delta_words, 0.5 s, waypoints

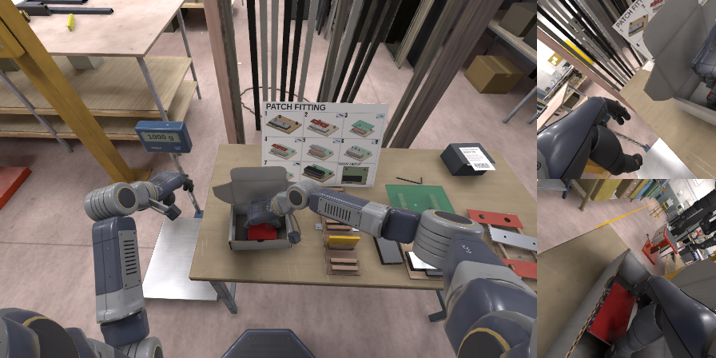R -25 715 363, 0 99 17, -100 0 -3, 68, tips 15 -11 123, 15 98 126, 6 45 63, -10 43 56, -22 42 51. L -250 583 379, 0 99 14, -31 13 -94, 59, tips 15 -10 124, 24 -84 126, 6 -84 125, -10 -40 66, -21 -39 60. Base. Head 0 52. Camera 1560, 0 79 61, 100 0 0

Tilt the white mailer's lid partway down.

R up 31 near 8 tipaway 0 open 1t500500500i500504499m500500503r500499500l500500500 L right 0 open 1t500500500i500501500m500500500r500500500l500500499
